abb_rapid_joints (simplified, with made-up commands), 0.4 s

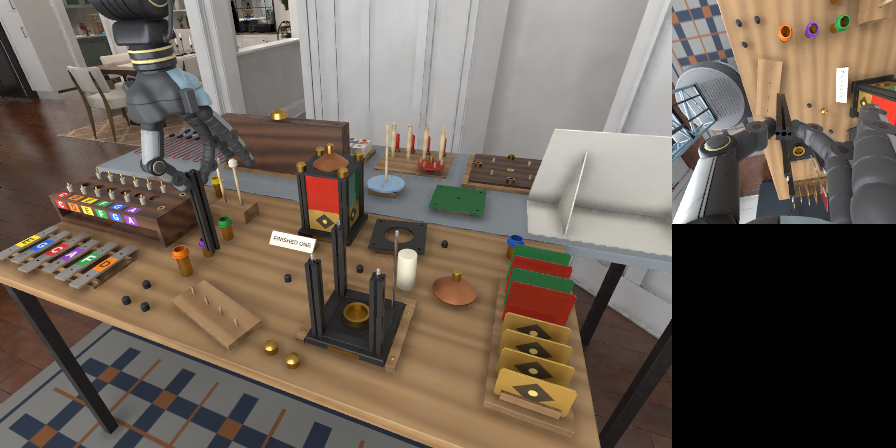R joints -41 10 -40 119 8 50 17, 583 38 293, 6 -1 -100, 94 -34 6, 13, tips 0 -20 174, 30 106 172, 0 16 176, -30 100 175. Torso joints 481. Base. Camera 99 -362 541, 81 25 -53, 27 -96 -4
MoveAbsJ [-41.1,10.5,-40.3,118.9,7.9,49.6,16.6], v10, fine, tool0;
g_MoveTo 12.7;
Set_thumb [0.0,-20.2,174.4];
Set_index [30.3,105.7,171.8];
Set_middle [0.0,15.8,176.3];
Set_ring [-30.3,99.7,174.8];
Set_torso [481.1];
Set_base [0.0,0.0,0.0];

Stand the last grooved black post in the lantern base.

MoveAbsJ [-32.2,9.7,-45.6,111.8,8.3,58.0,-1.9], v400, fine, tool0;
g_MoveTo 0.0;
Set_thumb [0.0,4.6,162.5];
Set_index [30.3,107.7,170.6];
Set_middle [0.0,-23.1,154.3];
Set_base [-0.2,0.0,0.0];
